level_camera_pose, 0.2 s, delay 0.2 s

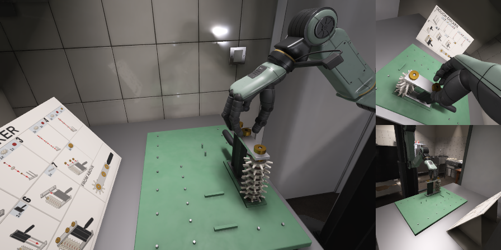R 148 228 411, 0 100 0, -100 0 -8, 29, tips 19 32 149, 31 80 150, 8 80 150, -13 50 76. Base. Camera 422, -2 46 89, 100 4 0
R537557353500600500400500492029t500500500i500500500m500500500r500500500 B500500500

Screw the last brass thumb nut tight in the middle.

R537557353500600500421500439029r500498503
